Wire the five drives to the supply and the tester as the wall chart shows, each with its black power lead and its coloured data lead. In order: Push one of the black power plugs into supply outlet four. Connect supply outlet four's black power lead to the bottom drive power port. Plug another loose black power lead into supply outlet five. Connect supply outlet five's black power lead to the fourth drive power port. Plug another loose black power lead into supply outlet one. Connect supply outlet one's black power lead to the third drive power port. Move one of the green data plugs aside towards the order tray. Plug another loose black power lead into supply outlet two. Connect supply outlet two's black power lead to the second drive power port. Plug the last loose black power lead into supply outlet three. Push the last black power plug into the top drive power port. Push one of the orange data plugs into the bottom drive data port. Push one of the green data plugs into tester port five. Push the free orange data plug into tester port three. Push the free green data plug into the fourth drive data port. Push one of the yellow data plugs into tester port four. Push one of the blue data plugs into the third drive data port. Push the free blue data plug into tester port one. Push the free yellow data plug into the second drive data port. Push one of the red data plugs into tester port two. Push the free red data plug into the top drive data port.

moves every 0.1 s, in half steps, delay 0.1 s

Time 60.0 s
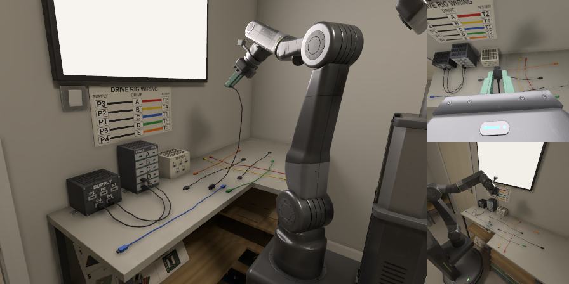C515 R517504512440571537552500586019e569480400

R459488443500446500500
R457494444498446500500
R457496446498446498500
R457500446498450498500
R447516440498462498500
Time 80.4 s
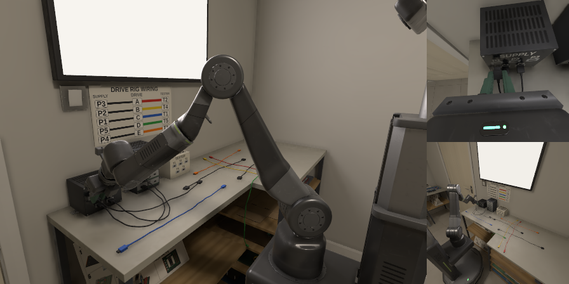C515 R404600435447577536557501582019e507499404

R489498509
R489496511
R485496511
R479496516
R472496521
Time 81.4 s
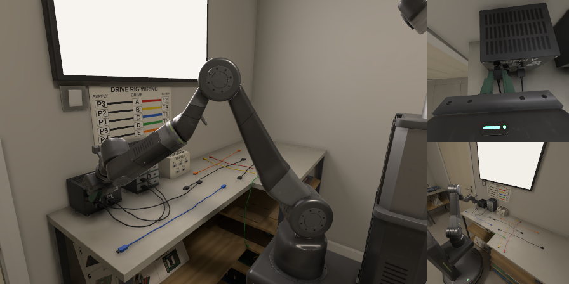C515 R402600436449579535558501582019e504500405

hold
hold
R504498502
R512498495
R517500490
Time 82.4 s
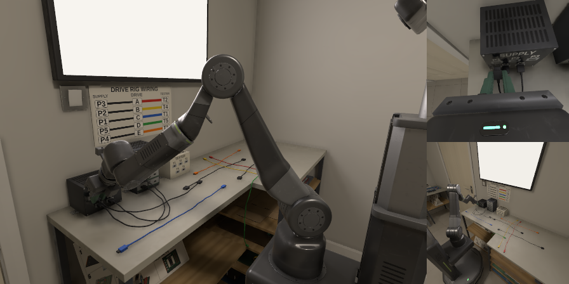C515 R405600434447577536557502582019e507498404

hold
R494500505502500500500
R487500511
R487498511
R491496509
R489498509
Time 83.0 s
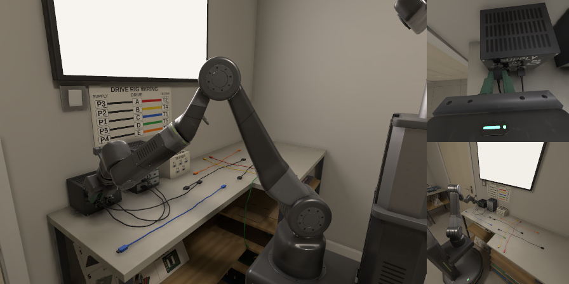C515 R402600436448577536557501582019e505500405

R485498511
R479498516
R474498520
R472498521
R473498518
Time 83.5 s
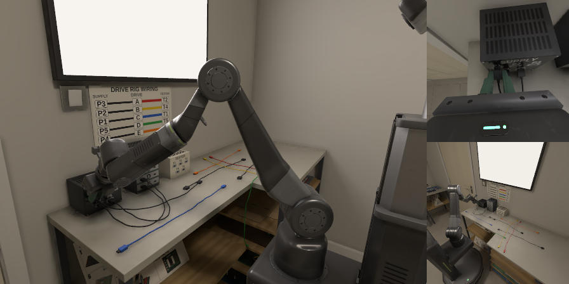C515 R402600436450579535558500582019e504501405

R483498512
R494498505
R496498504
hold
hold
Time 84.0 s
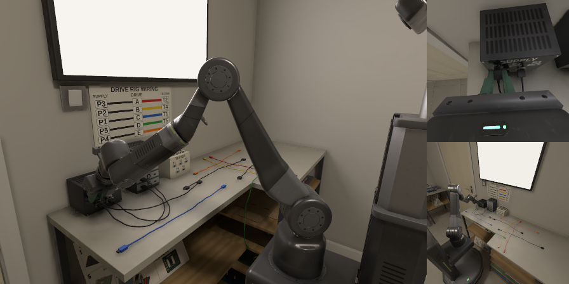C515 R402600436448578536557501582019e504500405

R504496500
R514496495
R517498490
R515496491
R509496493
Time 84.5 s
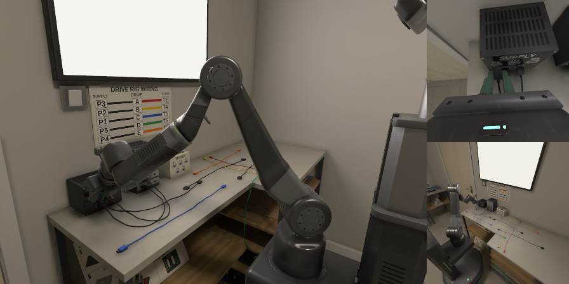C515 R404600435447577536558501582019e506499405

R506498497
hold
R504498500
hold
hold
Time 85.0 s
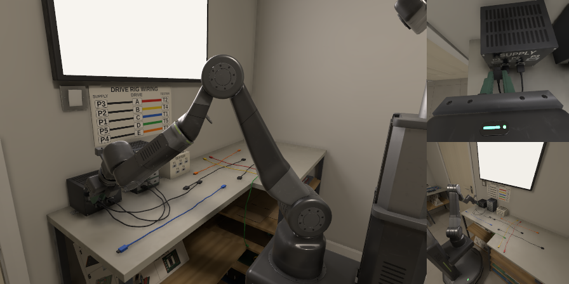C515 R405600434447577536557501582019e507499404

R522494496498502500500
R544492494498504498500
R558500515495512494500
R560512543493518491500
R560522565491522489500
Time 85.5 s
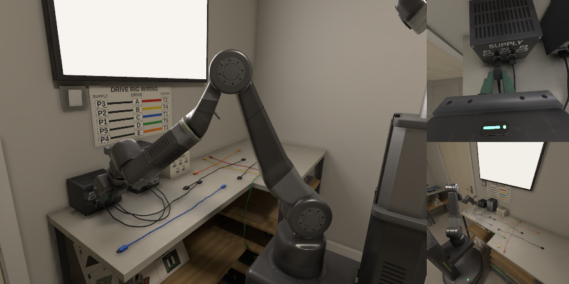C515 R414600435452579537562501578019e511496404

R558524569491522489500
R549522560493518491500
R540518547495516492500
R529520536495512494500
R522524526496508496500
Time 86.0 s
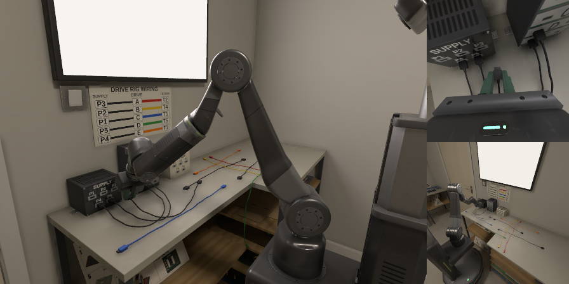C515 R427606451465585539575501566019e513495410

R515520513498506498500
R510514501500502498500
R507512493
R507514491
R509514493
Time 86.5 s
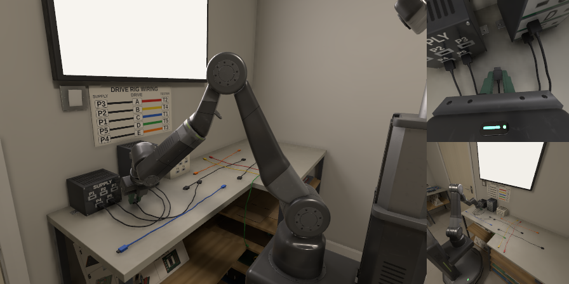C515 R430611452468587538577500564019e511496411

R509512493
R507508493
R506506495
R504502498
hold
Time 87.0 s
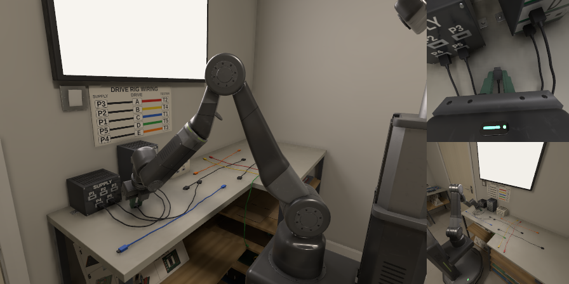C515 R431614451468587538577500564019e510497411

hold
R502498500500500502517
hold
hold
hold
R502496500
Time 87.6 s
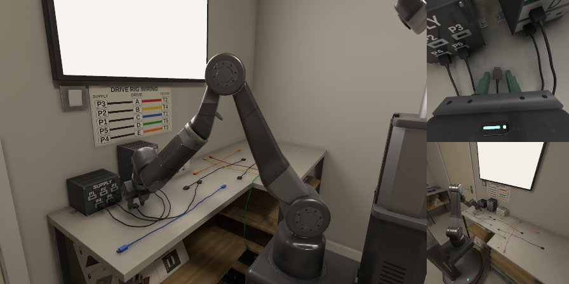C515 R431614451468586538577500564036e510497411

R504484498
R506472495
R506472495
R504478498
R504486500
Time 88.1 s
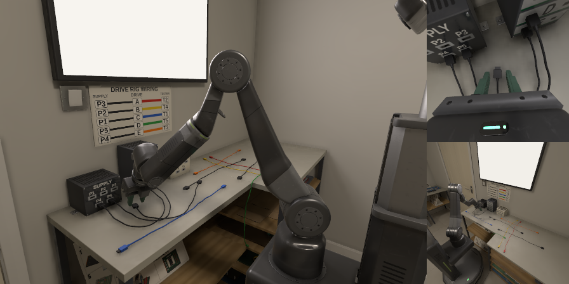C515 R432610450467586538577500564036e513495410

R504490500
hold
R502496500
hold
hold
R502498500
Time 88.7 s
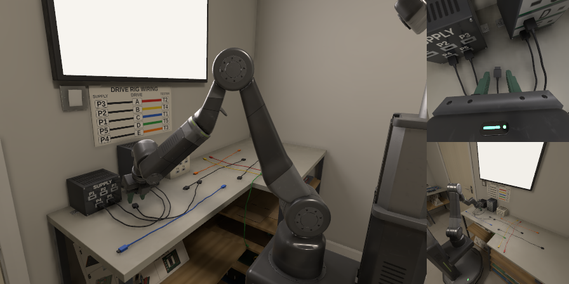C515 R432608450468586538577500564036e514494410

hold
R502500500500502500493
R500510498500508500500
R500520496500514500500
R500526500500514500500
R498524504500508500500
R500518504
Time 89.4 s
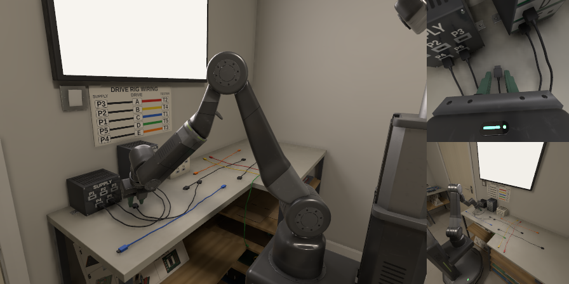C515 R431613450471587541582500557029e511496409

R500510502
hold
hold
R502500502500500500471
hold
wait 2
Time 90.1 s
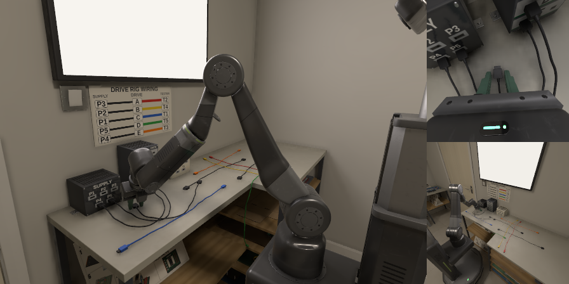C515 R431615450472587541582500557029e508498410

hold
hold
R500496500
R495478494500498500500
R491456487500494500500
R482452475500488500500
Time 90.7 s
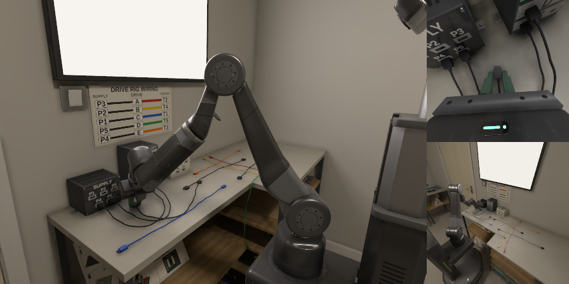C515 R430612449471587541582500558019e509497409

R473462466500482500500
R462466453500478502500
R457466447500476502500
R460468451500476500500
R462474459500480500500
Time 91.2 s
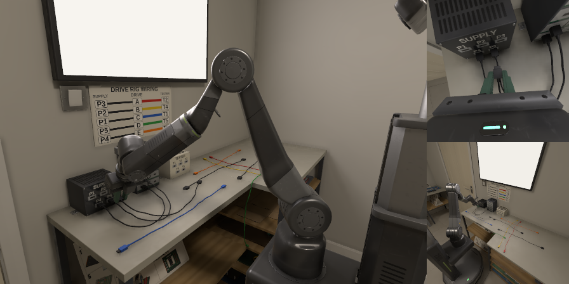C515 R421602438464586535570500572019e513495405

R457484466500482500500
R452494474498482500500
R455502490498486500500
R464506503
R477504508500498502500
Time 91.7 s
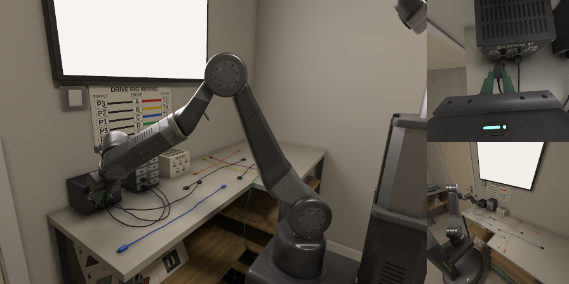C515 R409600432460587529558500582019e508498403

R489500507
R497498506
R500498504
hold
hold
R495496506
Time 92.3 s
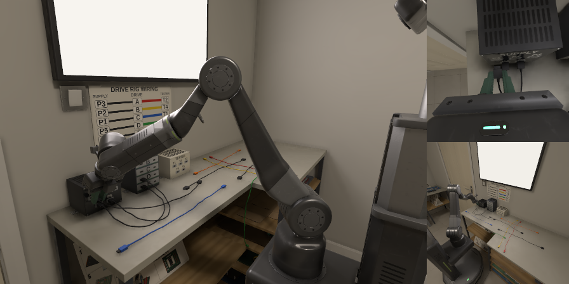C515 R406600433459587529558500582019e505500404

R489496511502500500500
R487498513
R489498511
R489498509
R487498509
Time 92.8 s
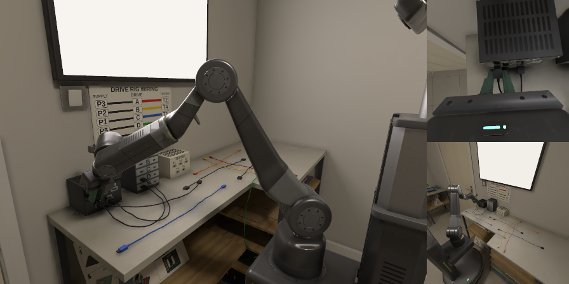C515 R403600436459586529558500582019e503501405

R483498514
R483498516
R485498513
R487498511
R496498504
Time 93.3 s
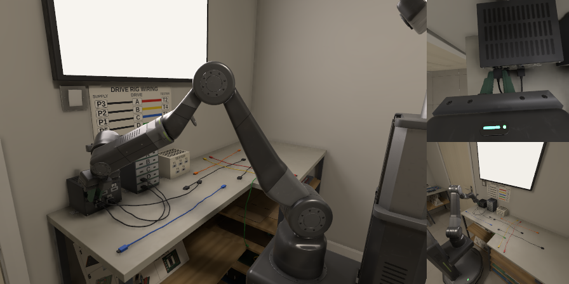C515 R401600436461587529558499582019e501503405

R506498497
R508498497
hold
hold
R506498499500500498510
hold
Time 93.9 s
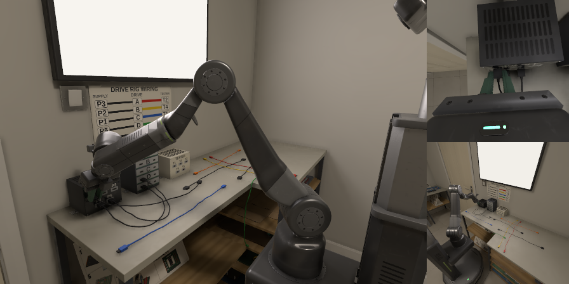C515 R401600436459586529557500582019e503502405

hold
hold
R506494499500502500500
R516482499
R530468501500506500500
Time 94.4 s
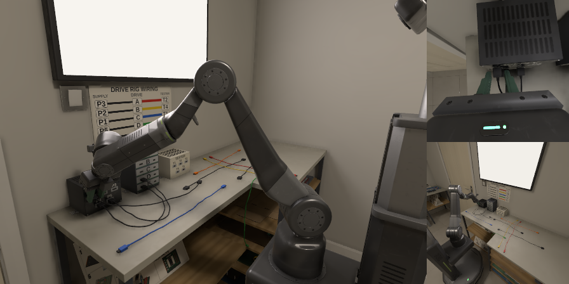C515 R402600436459587529558499582029e503501405

R552474522500514500500
R570488546500524500500
R584502569500532500500
R593508580500538500500
R598510584500538500500
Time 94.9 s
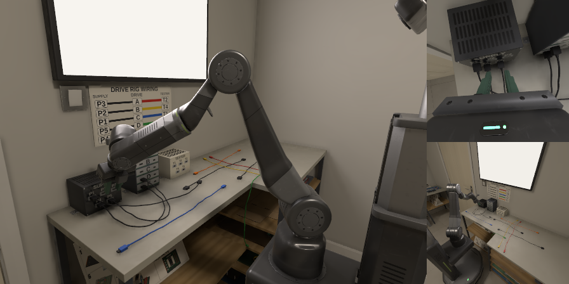C515 R417596445465587536571500571029e512495407

R600510584500538500500
R599510582500540500500
R597510582500540500500
R597510582500538500500
R598510584500538500500
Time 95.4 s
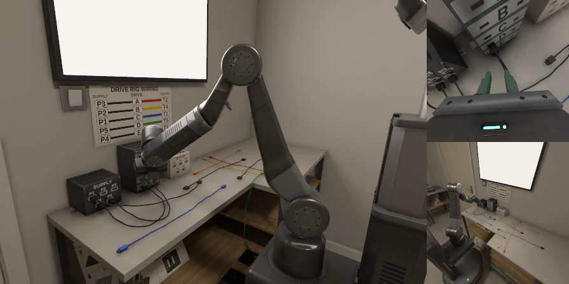C515 R443599467479587545591500541029e521491414

R597510582502538500500
R595510582502538500500
R595510582500540500500
R595510580500538500500
R587512573500534498500
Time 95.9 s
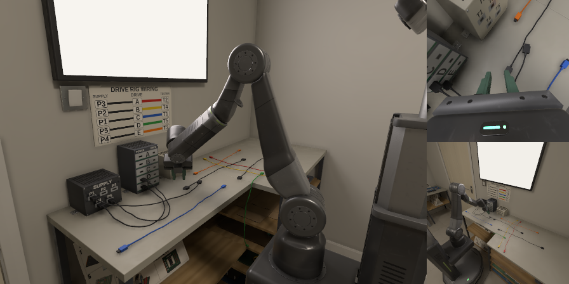C515 R469602490496587550600501506029e527490423

R574514564502530498500
R550516548502520500500
R531516531500510500500
R516512517500506500500
R505510508
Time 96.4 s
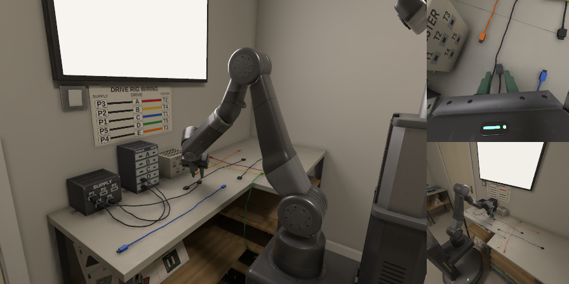C515 R486607505508587549599500483029e528491431

R500506502
R500502500
hold
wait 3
R500500498
hold
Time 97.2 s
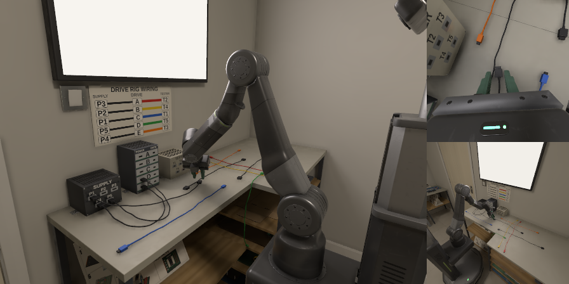C515 R487608506509587549598500482029e527492433

R500500498
hold
hold
R504512502500500500497
R506524503
R506524503
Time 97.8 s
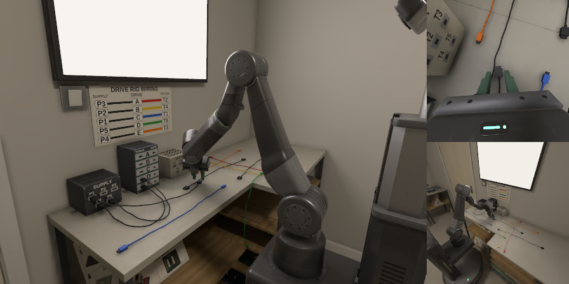C515 R487611506509587549598500482029e526492433

R504516502
R510506499
R516500497
R516498497
R512500497
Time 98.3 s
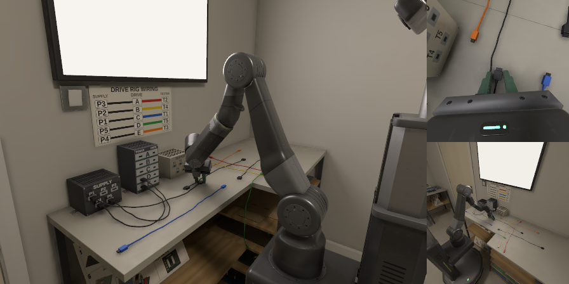C515 R489613506509587549598500482026e525493435

R506504497
R502506498
R502504500
R502502500
hold
hold
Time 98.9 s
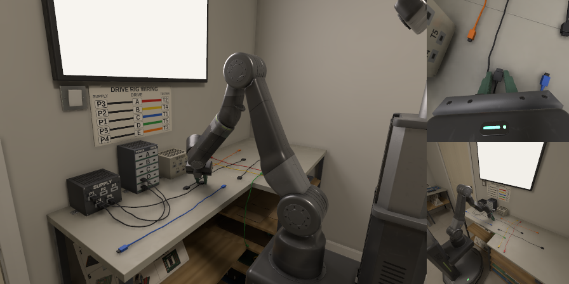C515 R490615506509587549598500482026e525494436

R500500496
R499498492
R499500492
hold
R502500498
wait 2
R502500498500502500474
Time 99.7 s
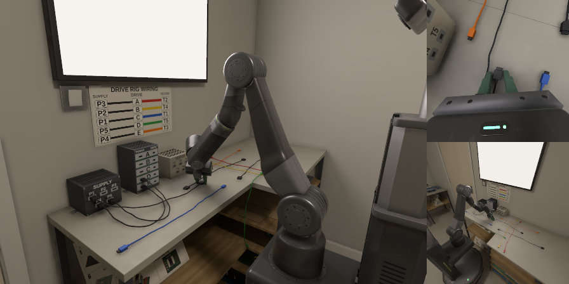C515 R490615505509587549598500482026e525493435

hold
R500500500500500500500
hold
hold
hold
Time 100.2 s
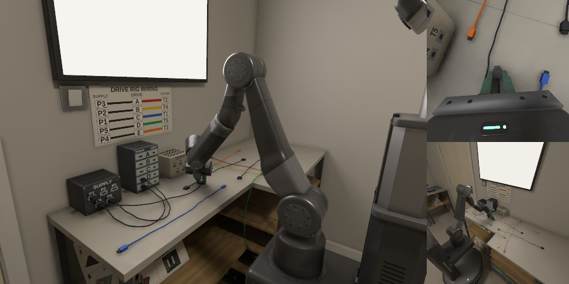C515 R490615505509587549598500481019e525493435

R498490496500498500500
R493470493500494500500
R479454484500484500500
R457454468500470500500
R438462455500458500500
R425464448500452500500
